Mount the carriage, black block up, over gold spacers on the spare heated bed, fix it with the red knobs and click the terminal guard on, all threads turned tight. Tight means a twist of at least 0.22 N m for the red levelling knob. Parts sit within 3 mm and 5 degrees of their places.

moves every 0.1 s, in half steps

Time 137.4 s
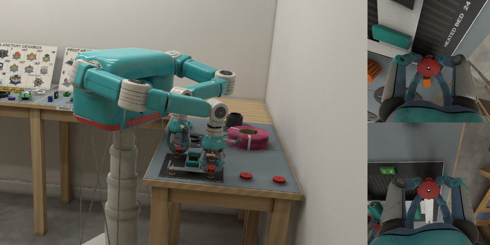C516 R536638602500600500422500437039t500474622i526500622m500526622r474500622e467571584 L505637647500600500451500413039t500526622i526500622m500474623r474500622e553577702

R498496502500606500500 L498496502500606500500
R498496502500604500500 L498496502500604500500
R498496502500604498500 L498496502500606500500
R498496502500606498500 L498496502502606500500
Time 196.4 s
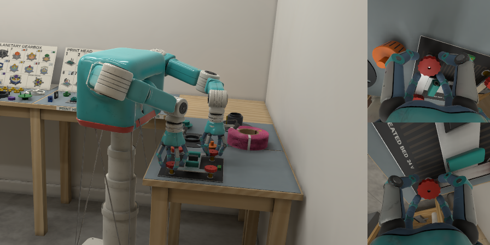C516 R501638606500600500532500405054t500466623i533500623m500534623r467500623e454556557 L541637644500600500582500443054t500534623i533500623m500467623r467500623e536581716

R498498500498390500500e502494502 L498498500500390498500e496514499
R498496500498390500500 L498498500500390500500
R500496502500390500500 L498496502500390500500
R500498500500390502500 L498496502500392498500
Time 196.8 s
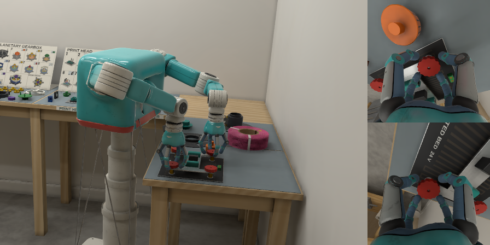C516 R501638605500600500595500469054t500466623i533500623m500534623r467500623e454555557 L540636644500600500595500531054t500534623i533500623m500467623r467500623e535583716

R498498500498388500500e504494503 L498498500500390500500
R498498502498390500500t500504500i497500501m500496500r505500500 L500498500500390500500t500496500i497500500m500504500r503500500
R498496502498390500500t500505500i496500501m500495500r506500500 L500496502500390500500t500495500i496500500r504500500
R498496500500398500500t500505500i496500500 L498496500500398500500t500495500i496500500m500505500
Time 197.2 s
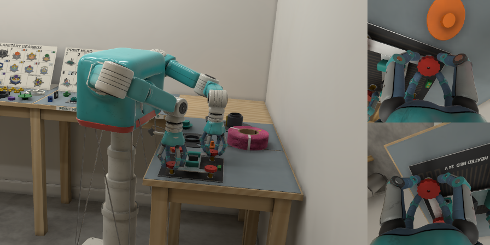C516 R501638606500600500592500540048t500469623i532500623m500531623r470500623e455554558 L540636644500600500551500586048t500531623i531500623m500469623r469500623e534585716

R498498500500434500500t500505500i495500500m500495500r506500500 L498498500500434498500t500495500i496500500m500504500r504500500
Rt500504500i494500500m500495500 Lt500496500i496500500m500504500r504500500
Rt500503499i495500499m500495499r506500498 Lt500501500i496500500m500502500r504500500
Rt500509497i486500495m500486495r515500494 Lt500497499i496500499m500505499r504500499
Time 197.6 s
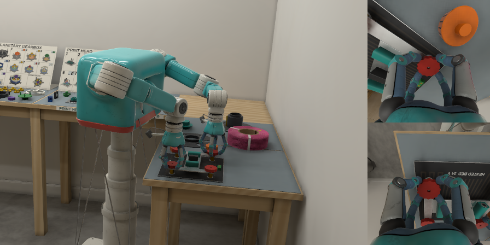C516 R501638605500600500576500565041t500473623i527500623m500528623r473500624e455554558 L540636643500600500524500597044t500528623i528500623m500471623r472500623e534586716

R500498502500508500500t500512495i483500493m500483493r519500492 L498498502500508500500t500489496i487500495m500515495r513500495
R500496502500544500500t500513495i482500492m500481492r520500491e504496503 L500498502500544502500t500483493i479500491m500523490r522500491e500502500
R498496502500584500500t500514494i480500491m500480491r522500490 L500498502500584502500t500482492i477500489m500525488r524500489
R498496502500602500500t500515493i478500489m500478489r524500488 L498496502500602500500t500483493m500524489r523500490
